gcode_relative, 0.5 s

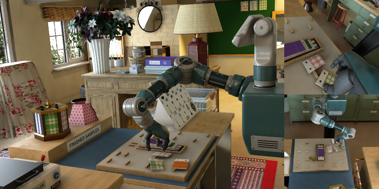R 460 10 89, 23 -17 -96, -84 -53 -11, 29, tips 15 16 124, 15 77 125, 6 43 75, -10 40 67, -21 39 60. Camera -43 1227 597, 40 -89 -21, -91 -40 -6

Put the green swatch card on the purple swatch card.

G91 G1 X-12.1 Y25.0 Z-19.8 A1.2 B0.2 C-3.8 S29.5
